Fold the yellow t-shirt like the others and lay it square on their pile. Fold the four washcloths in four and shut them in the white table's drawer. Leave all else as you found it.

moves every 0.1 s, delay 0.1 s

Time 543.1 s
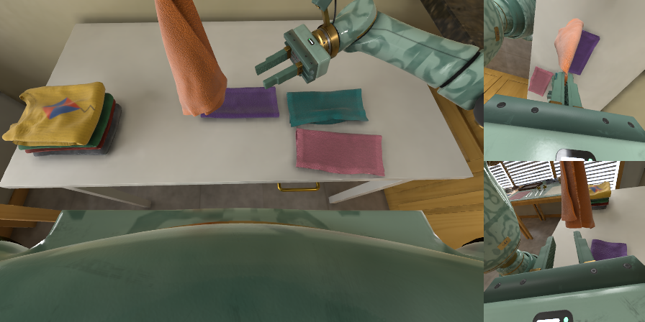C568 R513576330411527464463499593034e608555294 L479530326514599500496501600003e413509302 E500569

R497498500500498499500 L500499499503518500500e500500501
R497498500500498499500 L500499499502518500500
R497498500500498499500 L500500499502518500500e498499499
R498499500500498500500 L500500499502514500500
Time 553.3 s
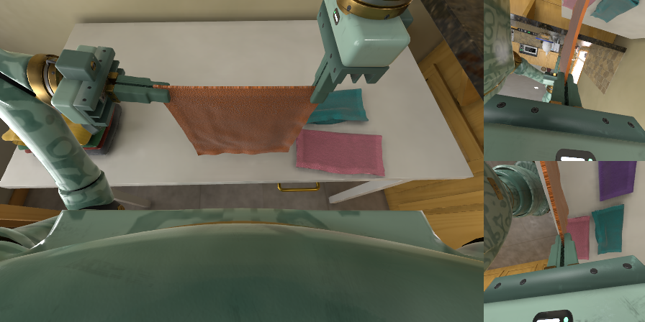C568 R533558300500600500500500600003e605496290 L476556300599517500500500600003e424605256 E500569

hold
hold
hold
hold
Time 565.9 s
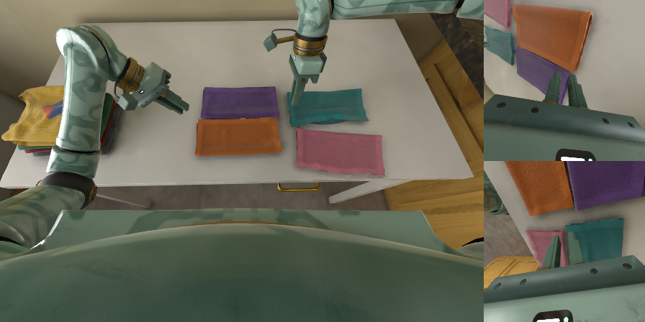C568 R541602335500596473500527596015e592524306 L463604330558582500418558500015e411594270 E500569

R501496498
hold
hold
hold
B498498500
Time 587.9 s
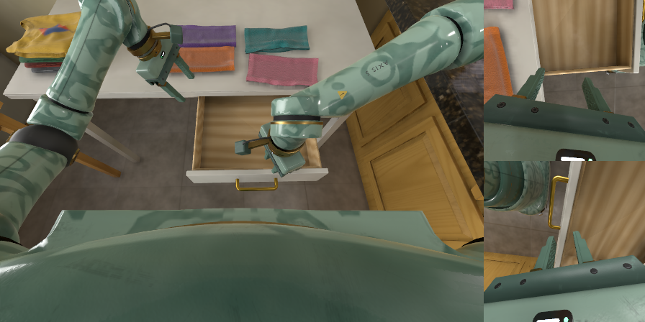C568 R524613295498600504455496589032e590528307 L464602347535594504477512403068e410578288 E500569

R508491520502489500500 L500499508493482504500
R508492520502489500500 L500499508493482504500
R508492520501489500500 L501499508493482503500
R507493520501489500500 L501499507493482503500
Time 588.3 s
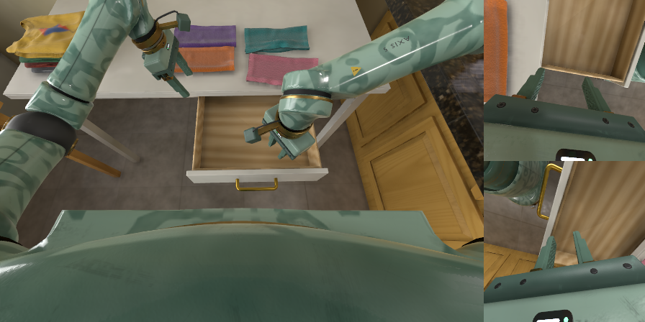C568 R528609303497600505441494580032e595523305 L464602351529596503504502400068e411573293 E500569

R507494520501489500500 L500499507494483503500e508493509
R507495520501489500500 L500499508494483504500
R507495519501489500500 L501499508495482503500
R507496519500490500500 L501499508496481503500
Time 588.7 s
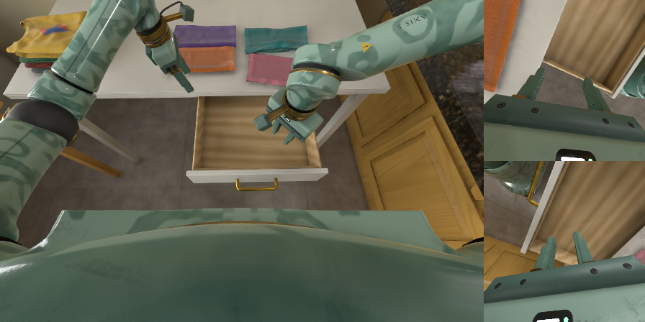C568 R531607312496600506428493570032e598520303 L464602355524597500530493405068e414570296 E500569

R507496519499490499500 L501499508497481503500
R507496519499490499500 L501499508498481504500
R507496520500490499500 L501499509498481504500
R507496521500490499500 L500499509498481503500
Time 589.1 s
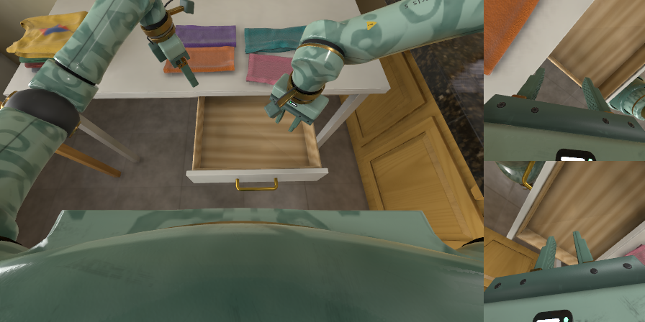C568 R534605321496600504419494558032e599518302 L464602358519598503556491418068e416567299 E500569

R507496522499490499500 L500499508498481503500
R506496522499490499500 L500500508498481503500
R507497522500490499500 L501499508498481503500
R507498523500490499500 L501499508498481504500
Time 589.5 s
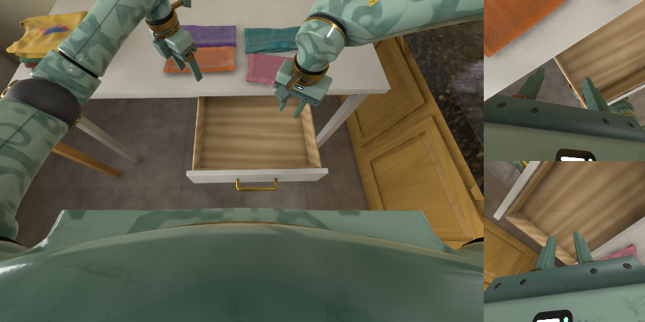C568 R536604330497600502411496545032e598517303 L464602362514599504578491437068e419564301 E500569

R507498524499490499500 L500499508498481504500e511496506
R507498525499490499500 L500499508498482503500
R507498525499490500500 L501500507498482503500
R507497525499490500500 L501499507498481504500
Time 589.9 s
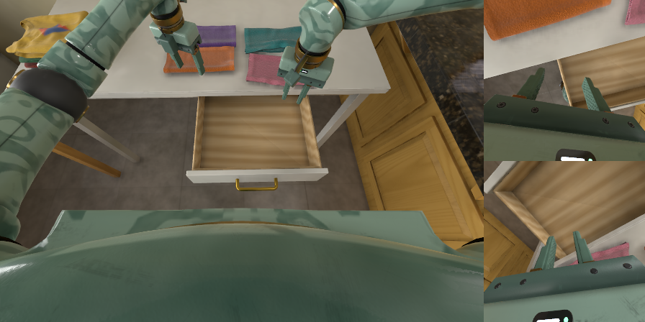C568 R539603341498600501405498531032e595518304 L464602366508600504592494462068e424561304 E500569

R508498525500490499500 L501499508498481504500
R507499526500490499500 L501499508498481503500
R507500525500491499500 L500499507498482503500
R505499520500493499500 L500499505498486503500
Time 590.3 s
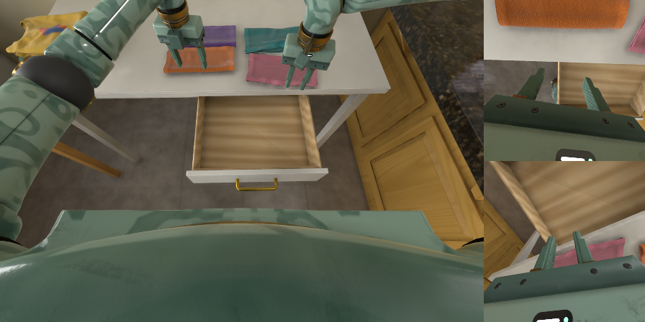C568 R543602352498600499401499517032e591520306 L465602369502600502599498490068e429558307 E500569

R504499514500495499500 L500499503499490502500
R502499507500497500500 L500500501500495501500
L500499500500498500500
hold
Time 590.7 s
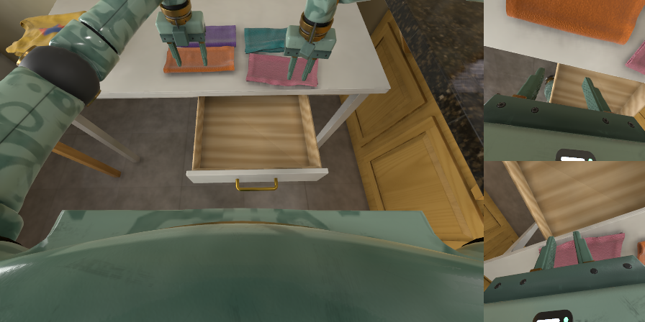C568 R544602357499600498401499510032e589521307 L464602371500600500600500503068e431556307 E500569

hold
hold
B501500500
B504500500
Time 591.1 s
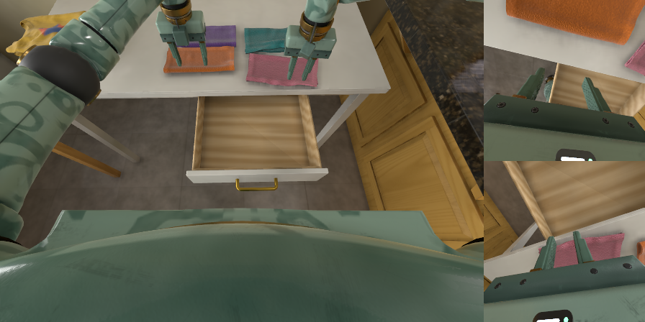C568 R544602357499600499401499511032e589521307 L465601371500600500600500503068e431556308 E500569

R500500500 B507500500
B510500500
B512500500
B514500500
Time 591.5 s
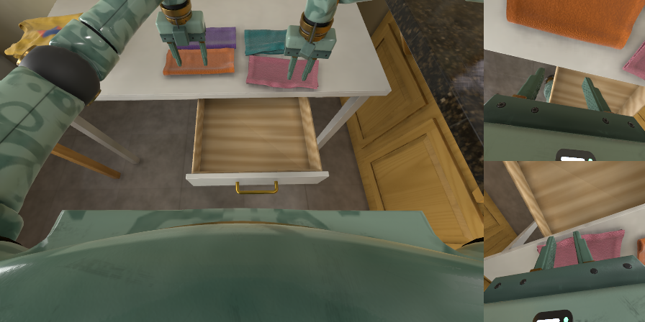C568 R544602357499600499401499511032e589521307 L465601371500600500600500503068e431556308 E500569

B516499500
L500500500 B518499500
B519500500
B520500500
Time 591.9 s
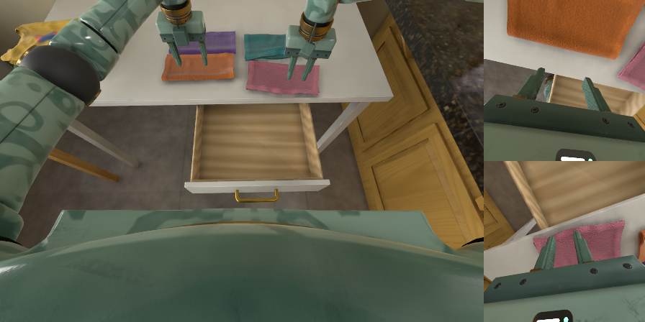C568 R544602357499600499401499511032e588521307 L465601371500600500600500503068e431556307 E500569

B521500500
B521500500
B521499500
B520499500
